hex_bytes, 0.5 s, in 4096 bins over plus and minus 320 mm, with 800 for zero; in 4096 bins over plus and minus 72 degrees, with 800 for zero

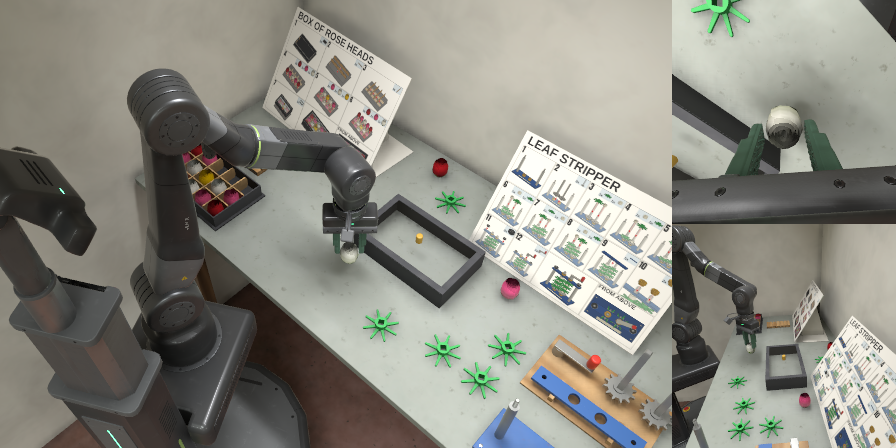R 26 1049 811, 0 100 0, -100 0 -1, 41. Base. Camera 1151, 0 77 64, 100 0 0

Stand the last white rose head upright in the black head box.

5DFA2C7CA800800800AEB800800800
